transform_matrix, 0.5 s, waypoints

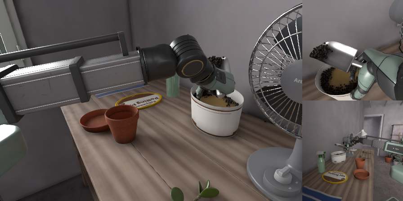R 674 424 152, -20 67 -71, 98 20 -9, 15, tips -4 7 122, 18 34 107, 6 39 65, -6 26 55. Camera 644 -182 390, -25 88 -41, 97 24 -6
matrix: -0.082 0.976 -0.201 0.674 0.714 0.198 0.671 0.424 0.695 -0.088 -0.713 0.152; gripper: 0.015; thumb: -0.004 0.007 0.122; index: 0.018 0.034 0.107; middle: 0.006 0.039 0.065; ring: -0.006 0.026 0.055

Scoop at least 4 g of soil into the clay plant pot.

matrix: -0.058 0.976 -0.210 0.670 0.547 0.207 0.811 0.430 0.835 -0.068 -0.546 0.160; gripper: 0.017; index: 0.017 0.033 0.106; middle: 0.006 0.044 0.065; ring: -0.006 0.025 0.054
